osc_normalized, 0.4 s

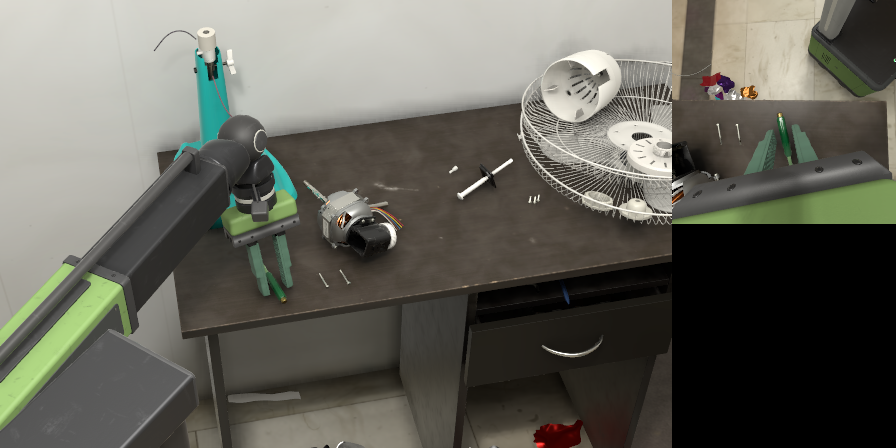R 66 -714 16, -26 11 -96, 51 86 -4, 29. Camera -718 263 1314, 41 -60 -68, -83 -55 -1

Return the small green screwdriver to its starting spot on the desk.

[-0.001, 0.000, 0.012, 0.000, 0.000, 0.000, 1.00]
